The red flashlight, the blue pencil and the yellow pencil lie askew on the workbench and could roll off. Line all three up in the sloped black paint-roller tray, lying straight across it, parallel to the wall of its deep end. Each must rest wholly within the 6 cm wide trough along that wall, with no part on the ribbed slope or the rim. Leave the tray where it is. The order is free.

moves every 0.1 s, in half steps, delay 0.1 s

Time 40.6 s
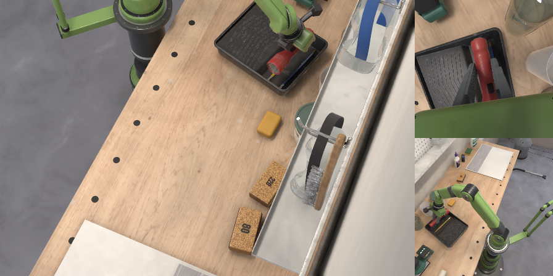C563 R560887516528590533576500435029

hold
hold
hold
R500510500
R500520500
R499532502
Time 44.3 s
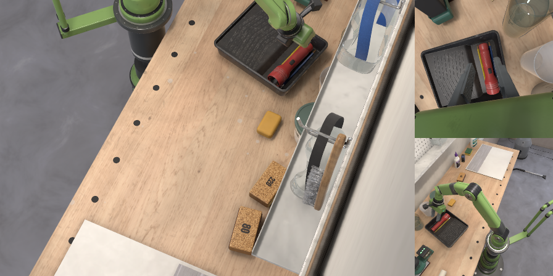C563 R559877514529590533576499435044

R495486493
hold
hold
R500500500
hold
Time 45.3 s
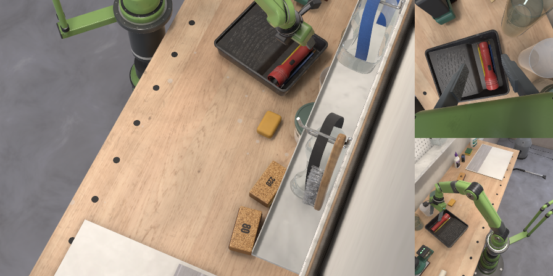C563 R558874512529590534576500435070

done
